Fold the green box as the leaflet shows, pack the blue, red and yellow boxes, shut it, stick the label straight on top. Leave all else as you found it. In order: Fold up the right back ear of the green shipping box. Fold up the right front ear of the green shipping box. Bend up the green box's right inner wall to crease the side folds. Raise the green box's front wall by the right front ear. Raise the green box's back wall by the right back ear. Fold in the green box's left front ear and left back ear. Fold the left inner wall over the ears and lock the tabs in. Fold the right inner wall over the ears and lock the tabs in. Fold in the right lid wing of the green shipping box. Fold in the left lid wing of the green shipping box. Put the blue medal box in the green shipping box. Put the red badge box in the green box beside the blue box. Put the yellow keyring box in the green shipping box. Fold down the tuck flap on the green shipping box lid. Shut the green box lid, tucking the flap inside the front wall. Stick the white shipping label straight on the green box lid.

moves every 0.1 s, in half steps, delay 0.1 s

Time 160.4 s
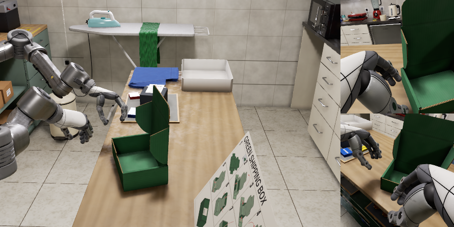C526 R417659524486591539595502530020t516532634i525569635m506569635r489569632e403604407 L442665568524586455406509466049t513482634i524416636m507417635r489415632e335610634

R497498497
hold
hold
R499498499
B504505499
B512515498
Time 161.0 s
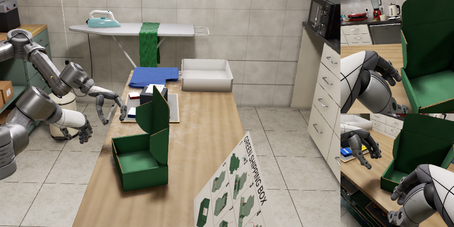C526 R417659524486591539595502530020t516532634i525569635m506569635r489569632e403604408 L442665568524586455406509466049t513482634i524416636m507417635r489415632e335610635

B521528497
B529538496
B534544494
B535545494
B533543495
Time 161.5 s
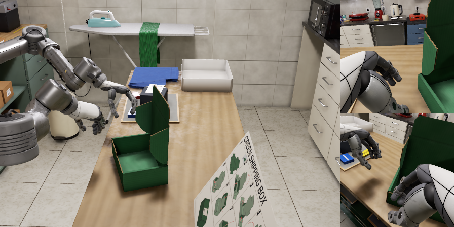C526 R428659545486591539596502529020t516532634i525569635m506569635r489569632e412604428 L454666589523586455406509468049t513482634i524416636m507417635r489415632e348610656

B528536496
B520526496
B511514498
hold
hold
